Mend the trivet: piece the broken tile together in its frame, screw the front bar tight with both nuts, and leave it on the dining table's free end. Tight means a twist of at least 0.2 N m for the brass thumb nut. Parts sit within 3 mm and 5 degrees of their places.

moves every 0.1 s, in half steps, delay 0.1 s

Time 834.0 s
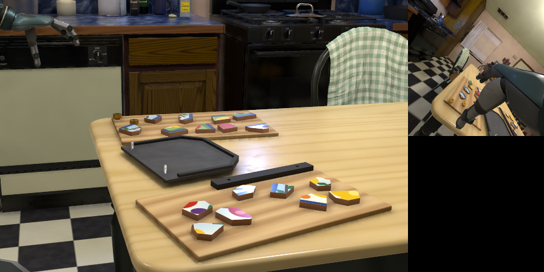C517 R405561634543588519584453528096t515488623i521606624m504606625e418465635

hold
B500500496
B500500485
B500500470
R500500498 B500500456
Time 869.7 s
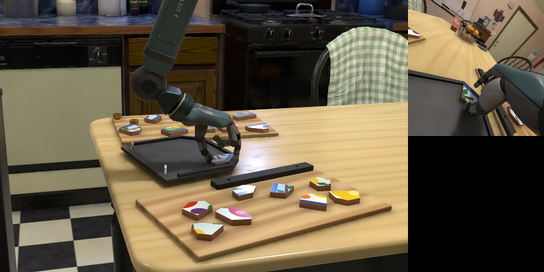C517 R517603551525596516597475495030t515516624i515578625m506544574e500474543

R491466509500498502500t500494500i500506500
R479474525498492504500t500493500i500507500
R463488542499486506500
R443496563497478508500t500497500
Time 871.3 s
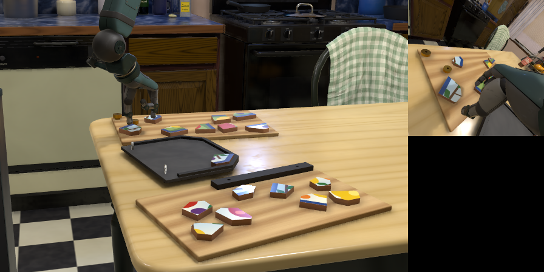C517 R463598608494599509569497573041t515509624i515585625m506544574e464463604

R475506527498490502500
R487502512500496502500
hold
R498500502
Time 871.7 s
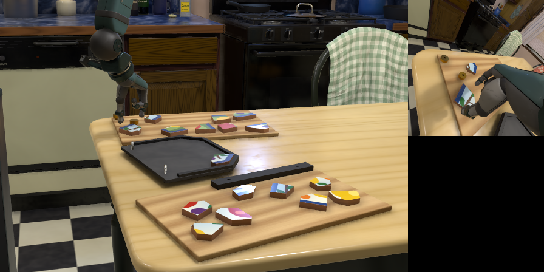C517 R458599613492599507563500578041t515509624i515585625m506544574e460462606

hold
hold
hold
R502502500
R502506500
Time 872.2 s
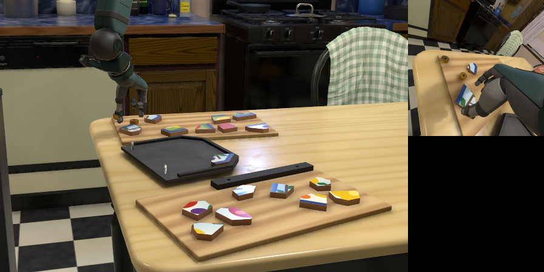C517 R458599613491599507563500577041t515509624i515585625m506544574e460463606

R500518500
R500526498
R500530498
R502530500t500501500i500499500
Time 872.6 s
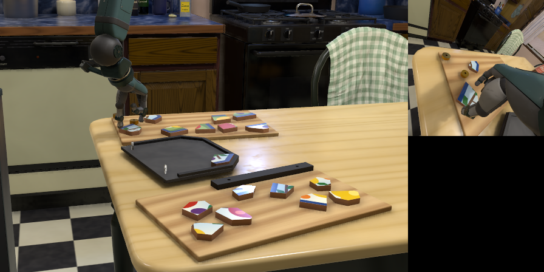C517 R458604613491599507563500577041t515509624i515585625m506544574e460467606

R500522500t500505500i500495500m500500499
R500510500t500501500i500499500m500500501
R500502500m500500501
Rt500499500
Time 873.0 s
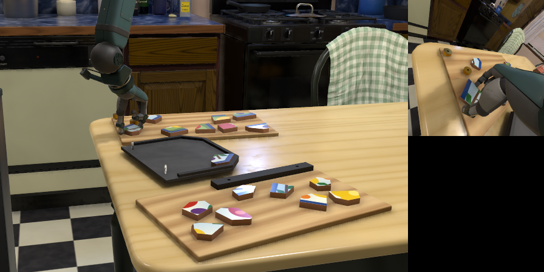C517 R458607613491599507563500577038t515510624i515583625m506544575e459470606

Rt500504500i500495500
Ri500495500
Rt500504500i500495500
Rt500504500i500495500
Rt500504500i500495500
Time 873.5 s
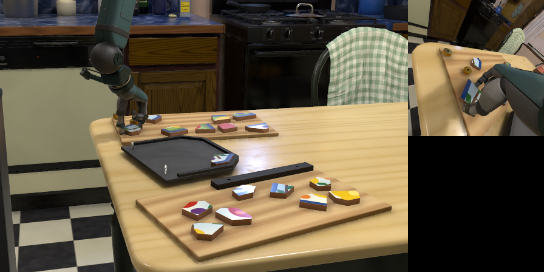C517 R458607613491599507563500577032t515514625i515578625m506544575e459470605

Rt500501500i500498500
Rt501506499i501494499m500500498
Rt501512498i501489498m500500497
Rt501513498i501488498m500500497
Rt501514498i501486498m500500497
Rm500500497
Rm500500497
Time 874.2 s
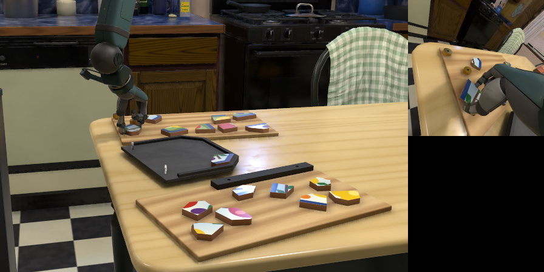C517 R458607613491599507563500577029t515516624i515576625m506544571e459470605

Rm500500497
hold
R502500500502504502500m500500497
R502500498505512506500
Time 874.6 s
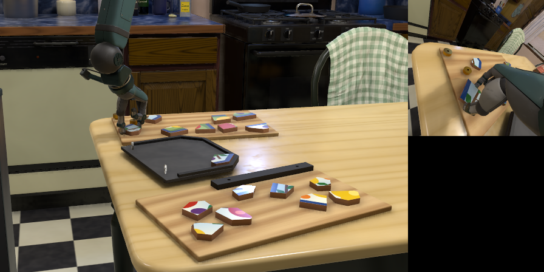C517 R458607613491599507563500577029t515516624i515576625m506544567e460471605

R502500496514526515500m500500497
R501500494523542522500
R503500492531548525500
R503502492537550524500m500501499
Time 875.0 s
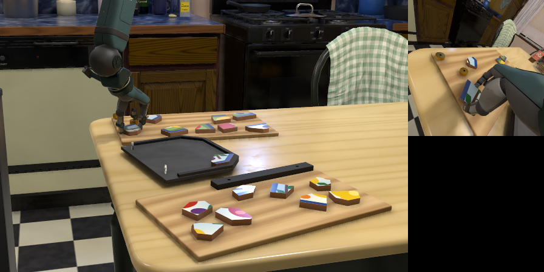C517 R458607613483596522579500561029t515516624i515576625m506544564e461475604

R501504490539544522500
R499504490536536516500
R499502494527524511500
R500502496515512504500t501510499i501490499
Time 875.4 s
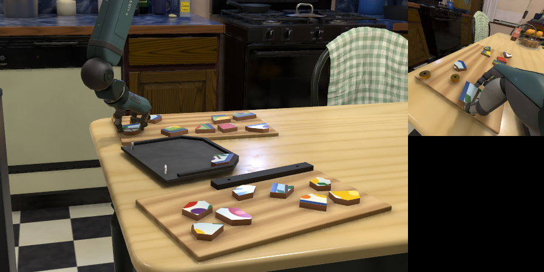C517 R458607612481583552594500535029t515516624i515576625m506545563e461485601

Rt500503500i500497500
Rt500499500i500501500
R500500500500500500500t500497500i500503500
Rt500495500i500505500
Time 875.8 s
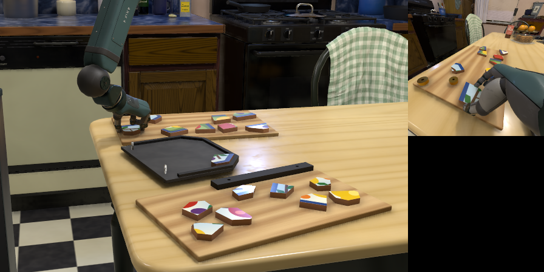C517 R458607612481581556595500532032t515515624i515577626m506545563e461486601

Rt500494500i500507500m500499505
Rt500497500i500505500m500498507
Ri500502500m500499507
Rm500500506
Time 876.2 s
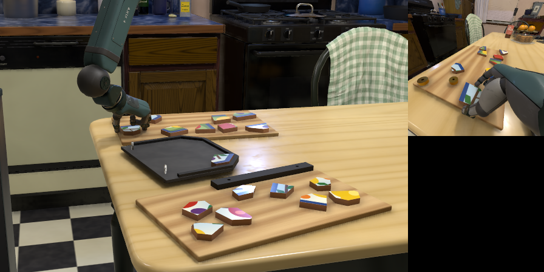C517 R458607612481581556595500532039t515510624i515584626m506543569e461486601

hold
hold
Rm500500501
Rm500500501
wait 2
R500492502496496498500
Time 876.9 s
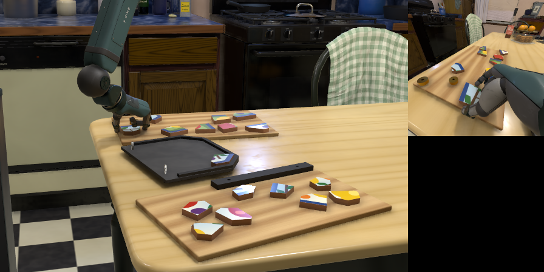C517 R458607612481581556595500532039t515510624i515584626m506543574e461486601

R500484502489490495500
R501476506477478489500
R501470506464466484500t500495500i500505500
R499476508459454478500
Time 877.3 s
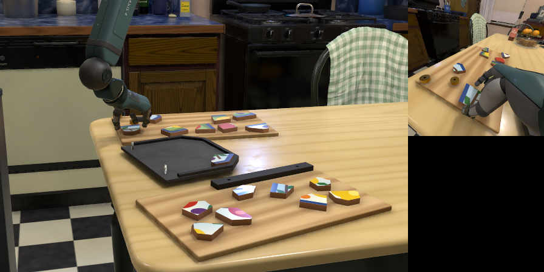C517 R458604613481588543590499543039t515510624i515584626m506543574e462475603

R497486508461448474500
R495494507465444472500t500498500
R493498507468440469500
R493498505474438467500
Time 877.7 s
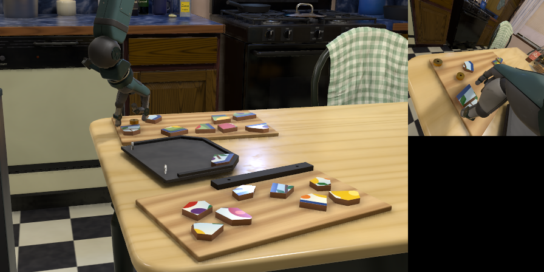C517 R458602613490599511567499574047t515505624i515589626m506543574e460465606

R492500503478438464500
R492500501482438462500
R490500501487440459500
R490502497491442459500
